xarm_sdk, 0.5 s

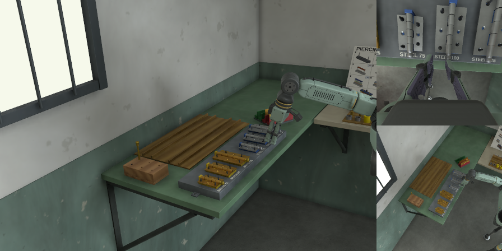R 701 -252 69, 27 0 -96, 6 -100 2, 28. Base. Camera 94 1171 768, 54 -75 -38, -82 -56 -6
arm.set_servo_cartesian([701.4, -252.0, 68.6, 179.1, -15.7, 3.8])
arm.set_gripper_position(196)
base.move(0.0, 0.0, 0.0)

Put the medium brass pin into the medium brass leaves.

arm.set_servo_cartesian([778.9, -158.3, 100.3, 155.8, -17.1, 42.6])
arm.set_gripper_position(201)
base.move(-0.1, 0.0, 0.0)
